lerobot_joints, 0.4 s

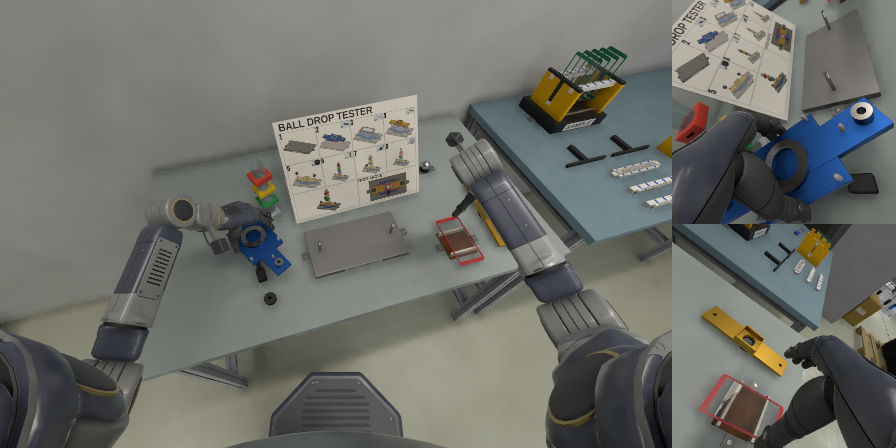R joints 46 46 -66 85 3 -102 89, 534 -355 169, 6 0 -100, 28 -96 2, 96, tips 15 -12 123, 21 106 124, 4 106 125, -13 107 122, -28 104 102. L joints 64 30 -69 87 53 -69 -42, 492 218 96, 1 0 -100, -70 71 -1, 90, tips 15 4 124, 24 -102 125, 6 -102 125, -10 -43 56, -22 -42 51. Torso joints 686. Base. Head 0 56. Camera 105 0 735, 56 0 -83, 0 -100 0
{"right_j1.pos": 46.1, "right_j2.pos": 45.9, "right_j3.pos": -65.8, "right_j4.pos": 84.7, "right_j5.pos": 3.1, "right_j6.pos": -102.0, "right_j7.pos": 88.9, "right_grip.pos": 100, "right_thumb_x.pos": 15.0, "right_thumb_y.pos": -12.0, "right_thumb_z.pos": 123.1, "right_index_x.pos": 21.1, "right_index_y.pos": 105.7, "right_index_z.pos": 124.2, "right_middle_x.pos": 4.0, "right_middle_y.pos": 106.3, "right_middle_z.pos": 125.3, "right_ring_x.pos": -12.5, "right_ring_y.pos": 106.7, "right_ring_z.pos": 121.6, "right_little_x.pos": -28.1, "right_little_y.pos": 104.4, "right_little_z.pos": 102.2, "left_j1.pos": 64.4, "left_j2.pos": 30.5, "left_j3.pos": -68.9, "left_j4.pos": 87.3, "left_j5.pos": 52.9, "left_j6.pos": -69.2, "left_j7.pos": -42.4, "left_grip.pos": 94, "left_thumb_x.pos": 15.0, "left_thumb_y.pos": 3.7, "left_thumb_z.pos": 124.3, "left_index_x.pos": 23.8, "left_index_y.pos": -101.7, "left_index_z.pos": 125.3, "left_middle_x.pos": 6.0, "left_middle_y.pos": -101.6, "left_middle_z.pos": 125.5, "left_ring_x.pos": -10.1, "left_ring_y.pos": -42.5, "left_ring_z.pos": 55.8, "left_little_x.pos": -21.9, "left_little_y.pos": -41.7, "left_little_z.pos": 50.8, "t1.pos": 685.6, "forward.pos": 0.0, "left.pos": 0.0, "turn_left.pos": 0.0, "pan.pos": -0.1, "tilt.pos": 56.0}

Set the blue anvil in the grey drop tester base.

{"right_j1.pos": 46.1, "right_j2.pos": 45.9, "right_j3.pos": -65.8, "right_j4.pos": 84.7, "right_j5.pos": 3.0, "right_j6.pos": -101.9, "right_j7.pos": 88.9, "right_grip.pos": 100, "right_thumb_x.pos": 14.9, "right_thumb_y.pos": -12.0, "right_thumb_z.pos": 123.1, "right_index_x.pos": 21.1, "right_index_y.pos": 105.6, "right_index_z.pos": 124.3, "right_middle_x.pos": 3.9, "right_middle_y.pos": 106.3, "right_middle_z.pos": 125.3, "right_ring_x.pos": -12.6, "right_ring_y.pos": 106.7, "right_ring_z.pos": 121.6, "right_little_x.pos": -28.2, "right_little_y.pos": 104.3, "right_little_z.pos": 102.2, "left_j1.pos": 56.2, "left_j2.pos": 20.3, "left_j3.pos": -71.7, "left_j4.pos": 101.5, "left_j5.pos": 23.7, "left_j6.pos": -69.1, "left_j7.pos": -5.5, "left_grip.pos": 78, "left_thumb_x.pos": 16.6, "left_thumb_y.pos": -29.3, "left_thumb_z.pos": 123.9, "left_index_x.pos": 22.8, "left_index_y.pos": -83.0, "left_index_z.pos": 128.2, "left_middle_x.pos": 6.4, "left_middle_y.pos": -85.8, "left_middle_z.pos": 125.5, "left_ring_x.pos": -10.3, "left_ring_y.pos": -42.8, "left_ring_z.pos": 55.6, "left_little_x.pos": -21.3, "left_little_y.pos": -41.3, "left_little_z.pos": 51.6, "t1.pos": 685.9, "forward.pos": -0.1, "left.pos": -0.2, "turn_left.pos": 0.0, "pan.pos": 0.0, "tilt.pos": 56.0}
